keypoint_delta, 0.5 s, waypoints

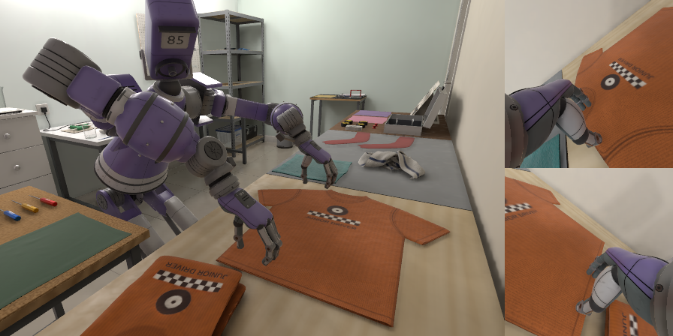R -2 372 519, 0 100 0, 87 0 -50, 60, tips 15 10 125, 21 84 126, 4 85 125, -12 85 122. L 203 372 873, 0 100 0, -87 0 50, 59, tips 15 -10 125, 21 -84 126, 4 -84 125, -12 -85 122. Base. Camera 418, -1 34 94, 100 2 0

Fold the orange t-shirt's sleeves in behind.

R499530498495500503503500499t500500500i500500500m500499500r500500500 L499530500t500501500i500500500m500500500r500500500 B500500500
